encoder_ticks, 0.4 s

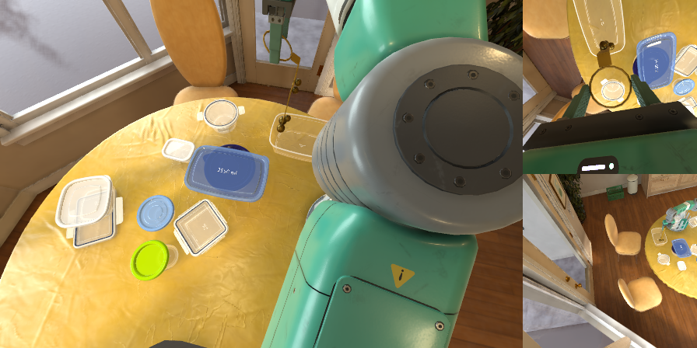R joints 18 106 -85 45 98 -105 -59, 644 53 374, -1 0 -100, -100 5 1, 72. Torso joints 78. Base. Camera 255 11 616, 36 7 -93, 20 -98 0
2255,3257,1079,2556,3167,851,1377,72,78,0,0,2048

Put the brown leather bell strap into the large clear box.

2304,3197,1061,2640,3145,916,1399,60,78,0,0,2048
